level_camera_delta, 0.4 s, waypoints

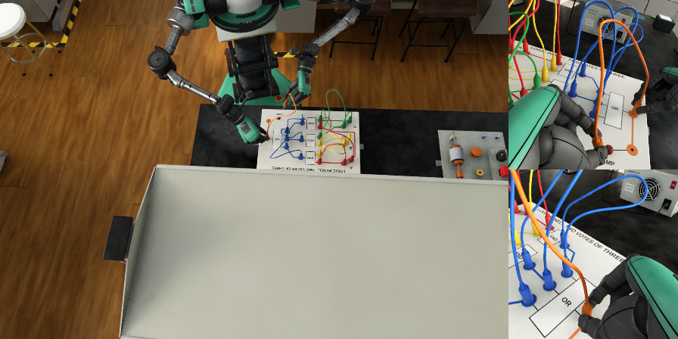R -60 1327 712, 52 84 16, 35 -4 -94, 0, tips 17 35 123, 17 55 125, 7 45 63, -10 43 56, -22 42 51. L 29 1282 844, -68 66 -32, -43 -1 90, 2, tips 15 -34 124, 16 -56 125, 7 -45 63, -10 -42 56, -22 -42 51. Base. Camera 1396, -8 92 39, 100 8 0

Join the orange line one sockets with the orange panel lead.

R499515500501500501499t503534483i506465479m500500500r500500500l500500500 L500501499500500500499t501485494i503517493m500500500r500500500l501501500 B500500500
